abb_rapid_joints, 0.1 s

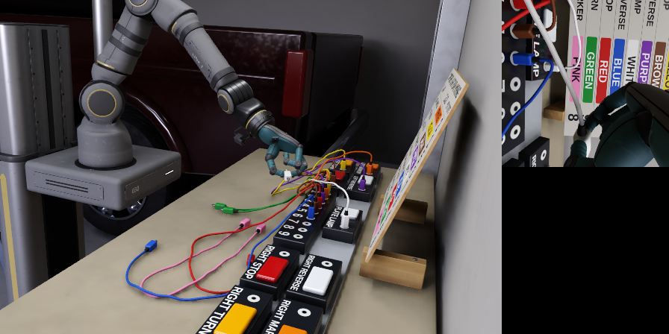R joints -33 19 -34 120 44 -13 -78, 554 -52 147, 30 -60 -74, 92 39 6, 4, tips 15 27 90, 15 49 92, 6 38 52. Torso joints 566. Base. Camera 777 -897 432, -33 90 -29, 93 36 6
MoveAbsJ [-33.1,18.6,-34.1,120.5,43.7,-12.6,-78.4], vmax, fine, tool0;
g_MoveTo 3.8;
Set_thumb [14.8,27.2,90.2];
Set_index [15.2,49.3,91.7];
Set_middle [5.6,37.8,52.3];
Set_torso [565.5];
Set_base [0.0,0.0,0.0];

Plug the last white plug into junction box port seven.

MoveAbsJ [-19.3,18.7,-22.9,117.3,41.8,-11.7,-56.2], vmax, fine, tool0;
g_MoveTo 0.0;
Set_thumb [17.1,45.3,79.7];
Set_index [19.2,32.3,80.1];
Set_middle [5.6,37.4,52.9];
Set_base [0.0,0.1,0.0];
